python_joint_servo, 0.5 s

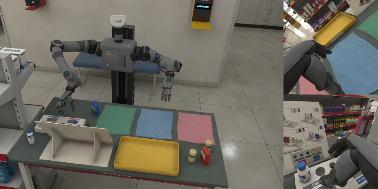R joints 88 69 -91 97 -135 50 -57, 695 -185 143, 46 37 -81, 74 -66 13, 62, tips 17 8 124, 27 86 124, 6 86 124, -13 40 66. L joints -26 62 42 136 70 -82 19, 416 442 196, 0 0 -100, -100 0 0, 96, tips 17 13 122, 29 -106 123, 6 -107 125, -18 -107 121. Torso joints 590. Base. Camera 1967 520 1200, -83 -13 -55, -19 98 4
right.servo_j([1.537, 1.209, -1.592, 1.695, -2.363, 0.864, -0.990])
right.gripper.move(0.062)
right.move_thumb(0.017, 0.008, 0.124)
right.move_index(0.027, 0.086, 0.124)
right.move_middle(0.006, 0.086, 0.124)
right.move_ring(-0.013, 0.040, 0.066)
left.servo_j([-0.447, 1.089, 0.727, 2.368, 1.224, -1.429, 0.338])
left.gripper.move(0.096)
left.move_thumb(0.017, 0.013, 0.122)
left.move_index(0.029, -0.106, 0.123)
left.move_middle(0.006, -0.107, 0.125)
left.move_ring(-0.018, -0.107, 0.121)
torso.move(0.590)
base.move(0.000, 0.000, 0.000)

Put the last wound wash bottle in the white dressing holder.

right.servo_j([1.622, 1.267, -1.654, 1.588, -2.011, 0.791, -1.606])
right.gripper.move(0.063)
right.move_middle(0.006, 0.085, 0.125)
right.move_ring(-0.013, 0.041, 0.066)
